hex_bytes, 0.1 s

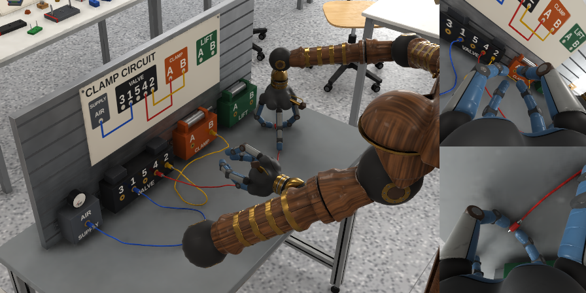R 212 1286 1799, 0 100 0, -100 0 -1, 24, tips 0 -22 162, 146 0 157, 0 22 162, -145 0 158. L 34 1140 1418, -77 5 64, 8 -98 16, 31, tips 0 25 179, 25 0 179, 0 -25 179, -25 0 179. Base. Camera 1286, 0 61 79, 100 0 0

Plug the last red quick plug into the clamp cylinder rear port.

800800800800800800EB2800800800800800800800800800800800800800800800800800800D81800800800800800800800800800800800800800800800
